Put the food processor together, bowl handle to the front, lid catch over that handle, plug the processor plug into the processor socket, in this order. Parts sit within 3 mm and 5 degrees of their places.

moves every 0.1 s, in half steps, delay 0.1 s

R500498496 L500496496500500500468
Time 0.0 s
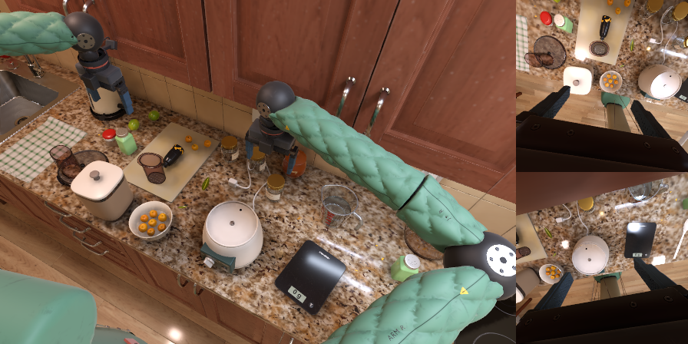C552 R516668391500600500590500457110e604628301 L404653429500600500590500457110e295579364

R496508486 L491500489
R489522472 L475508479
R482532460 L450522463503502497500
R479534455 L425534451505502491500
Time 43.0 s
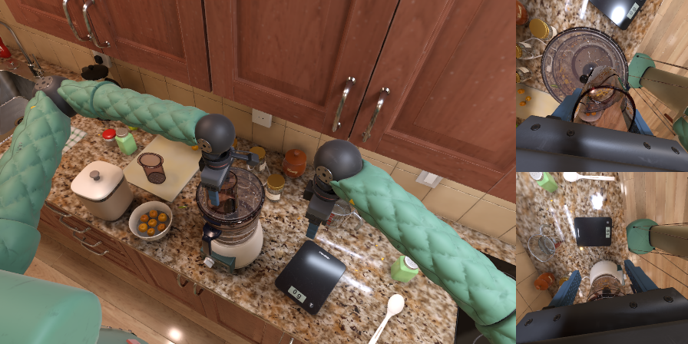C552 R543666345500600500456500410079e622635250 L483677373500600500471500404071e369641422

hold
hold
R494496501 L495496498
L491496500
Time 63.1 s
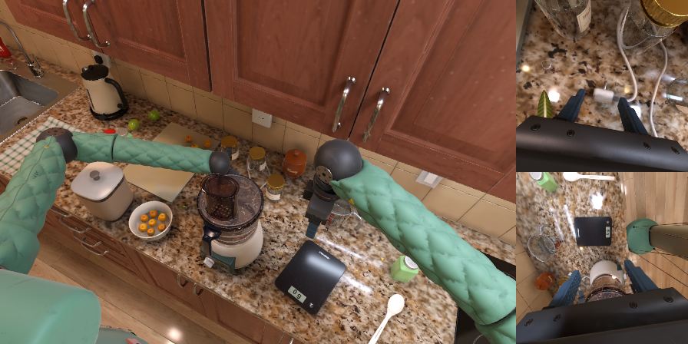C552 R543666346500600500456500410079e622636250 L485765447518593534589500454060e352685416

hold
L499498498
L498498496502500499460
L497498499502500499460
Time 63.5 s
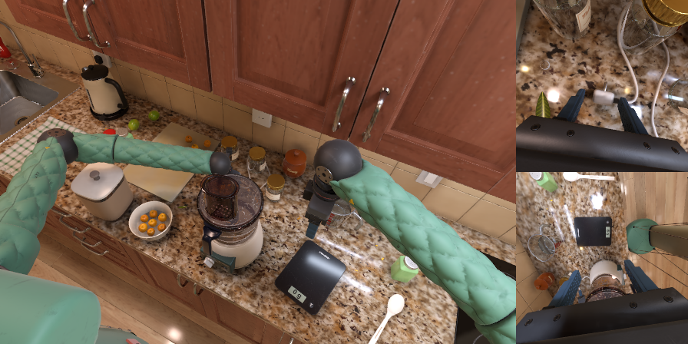C552 R543666345500600500455500410079e622636250 L485766447518592534589500454060e352685416

L497496499500500500460
L497496499500500500460
L497496499500500500465
hold
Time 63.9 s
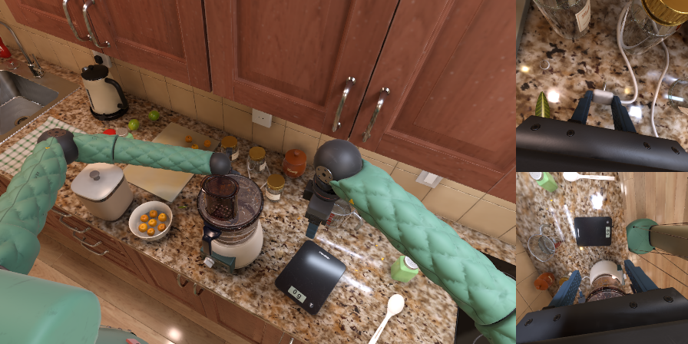C552 R543666346500600500456500410079e622636250 L485766447518592534589500454035e352685416

hold
hold
L497478499e509490505
L497458499e505478506
L500450500
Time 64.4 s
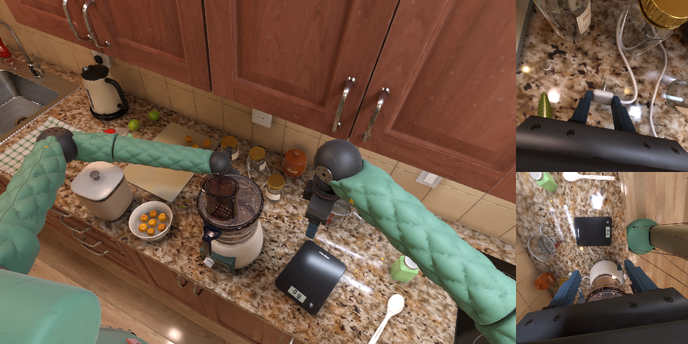C552 R543666346500600500456500410079e622636250 L485763447518592534589500454035e352684417

L502454505
L513442525
L525428541501500502500
L533420553504500509500e561460518
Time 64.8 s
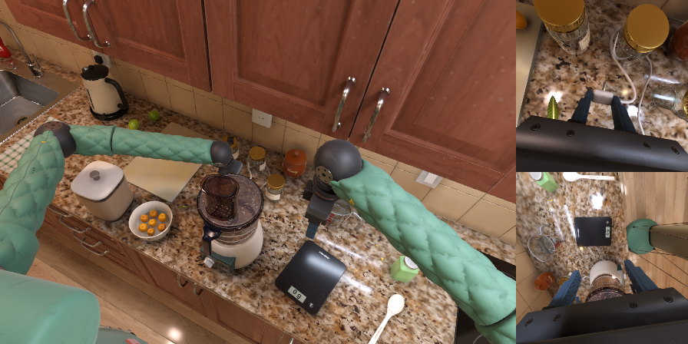C552 R543666345500600500455500410079e622636250 L487752450518592534589500454035e353679418

L534424559512500521500e584450521
L523444551520500539500e606450520
L512464536529500553500e621454515
L506472528532498560500e634458509
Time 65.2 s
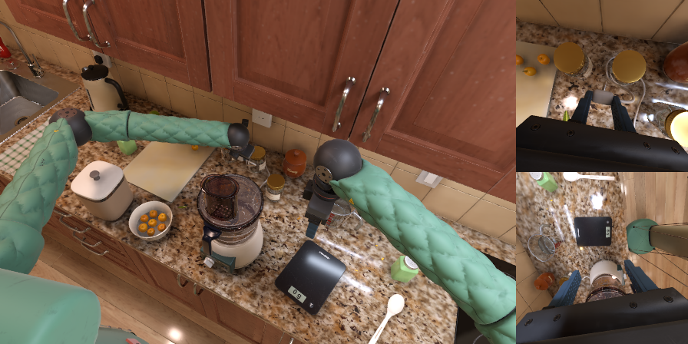C552 R543666346500600500455500410079e622636250 L494738463494589546585528456035e373666422

L506472528533498562500e632460501
L506474528533500562500e634468494
L506472528533500562500e637474488
Re499504507 L508472527533500562500e637480477
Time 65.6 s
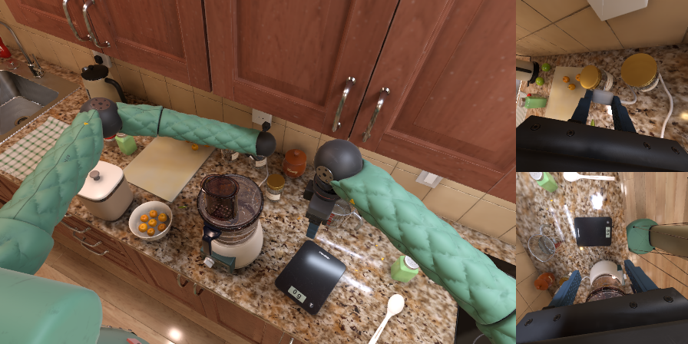C552 R544666346500600500455500410079e622635250 L496734468463569562566567466035e392659422

L511470528533500562500e633490474
L514466526532500560500e631498469
L514470526532500560500e624506463
L519470527528500556500e618510459
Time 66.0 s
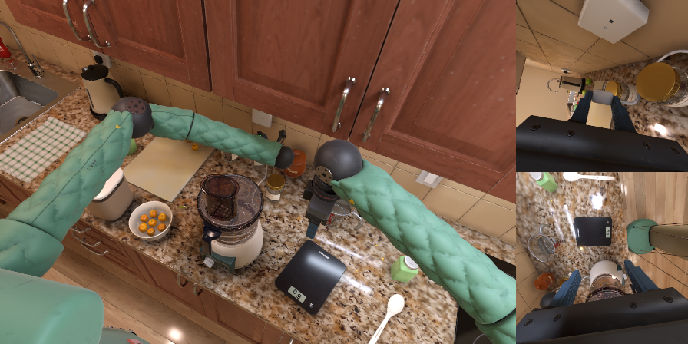C552 R544666346500600500456500410079e622635251 L499727475438525574524596487035e422653416

L522472529523500546500e605524461
L520480528515500528500e575528468
L514490526508502514500
L505492515
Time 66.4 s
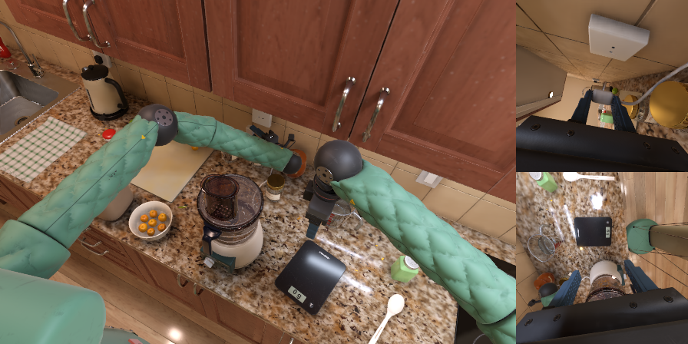C552 R544666346500600500455500410079e622634251 L505723482435501576501600500035e436654410

hold
hold
hold
hold
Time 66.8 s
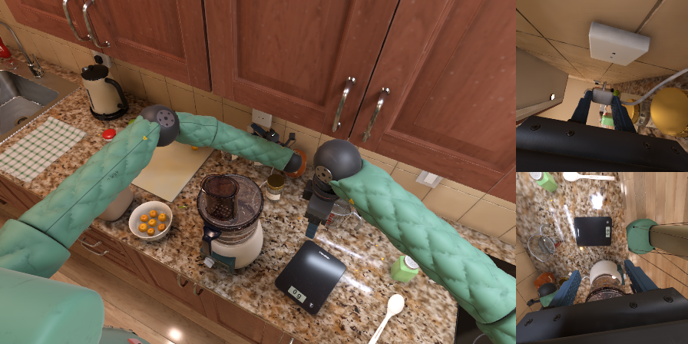C552 R543666346500600500456500410079e622634251 L505723482435501576500600500035e436654410

hold
hold
L495500498
hold
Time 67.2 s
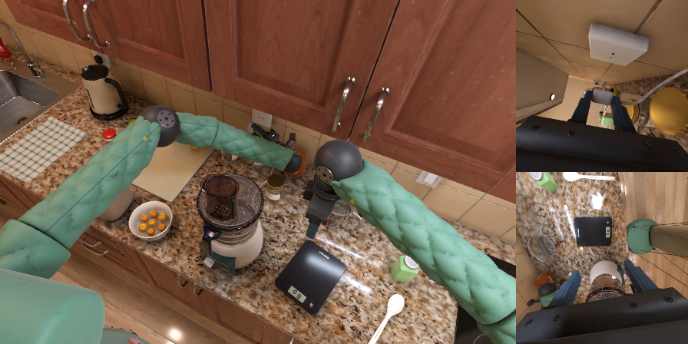C552 R544666345500600500455500410079e622634251 L505723482435501576500600500035e436654410

hold
L497496499
hold
hold
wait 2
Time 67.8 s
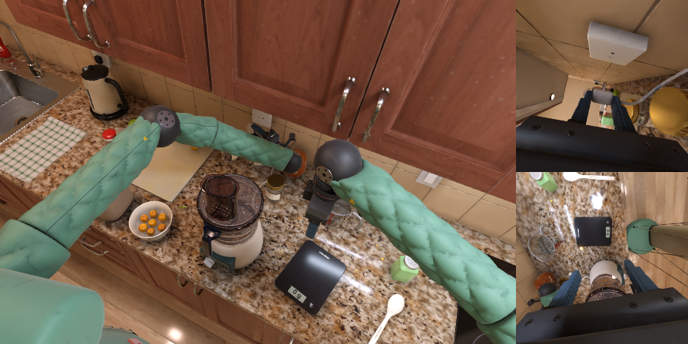C552 R543666345500600500456500410079e622634251 L505723482435501576500600500035e436654410

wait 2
L505496511
L514498522503500501500
L518498529
L515498528
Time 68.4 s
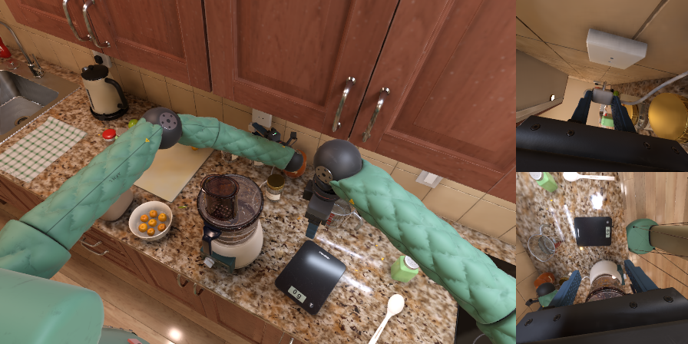C552 R543666345500600500456500410079e622634251 L507724485435500576500600500035e438656409

L512496527500502500500
L510498522
L504496518
L501496513
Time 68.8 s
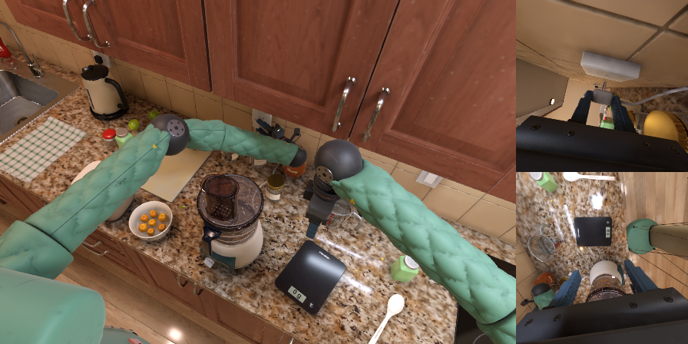C552 R544666346500600500455500410079e622634251 L510724491435499576499600500035e442660407

L502496508
L501496506
hold
L498496501
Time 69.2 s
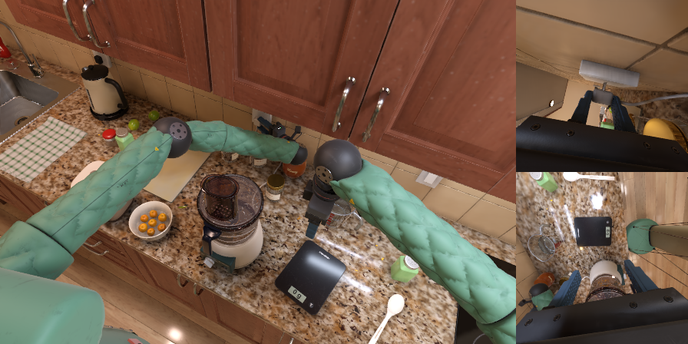C552 R543666346500600500456500410079e622634251 L511724493436500576500600500035e444661406

hold
hold
L500496504502502499500
L502496510502504499500
